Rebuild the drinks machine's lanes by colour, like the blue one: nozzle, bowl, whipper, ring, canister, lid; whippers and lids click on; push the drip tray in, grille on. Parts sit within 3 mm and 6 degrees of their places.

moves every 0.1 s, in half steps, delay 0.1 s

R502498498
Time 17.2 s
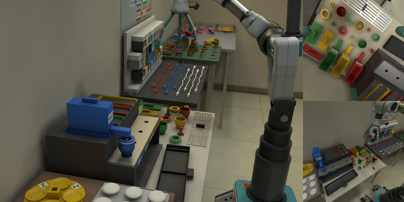C522 R533585629500600500486500401175t500404700i583548700m417548700e581527706

B501504503
B505513512
B509525523
B513538533
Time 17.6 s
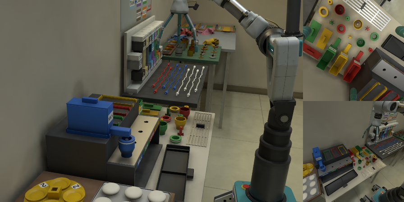C522 R531585625500600499489499401175t500404700i583548700m417548700e578527702

B516548541
B519555547
B520558551
B519557551
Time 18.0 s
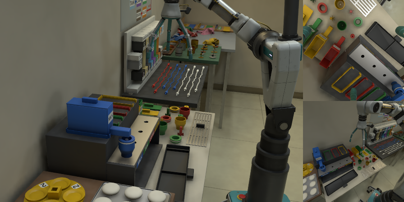C522 R520585586500600500502500400175t500404700i583548700m417548700e558526672

B518554549
B517548544
B514540537
B510530528
